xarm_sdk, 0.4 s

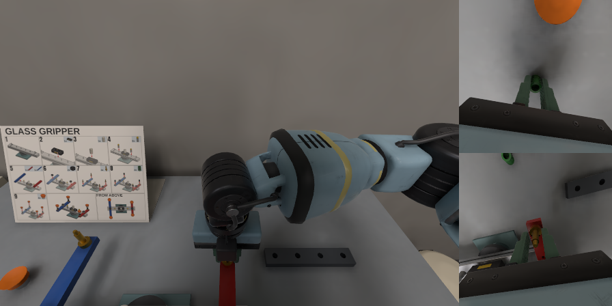R 364 4 135, 0 0 -100, -2 -100 0, 25. L 201 625 21, 0 0 -100, 1 -100 0, 18. Base. Camera 186 0 536, 79 0 -61, 0 -100 0
right.set_servo_cartesian([363.9, 4.3, 135.1, -179.9, 0.3, -0.9])
right.set_gripper_position(191)
left.set_servo_cartesian([200.7, 625.3, 20.9, -179.9, -0.1, 0.7])
left.set_gripper_position(142)
base.move(0.0, 0.0, 0.0)

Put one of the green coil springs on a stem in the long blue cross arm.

right.set_servo_cartesian([374.8, -2.6, 182.5, -179.9, -0.1, -3.4])
left.set_servo_cartesian([217.0, 601.9, 57.0, -179.9, -0.2, 0.6])
left.set_gripper_position(5)
base.move(-0.1, 0.1, 0.0)
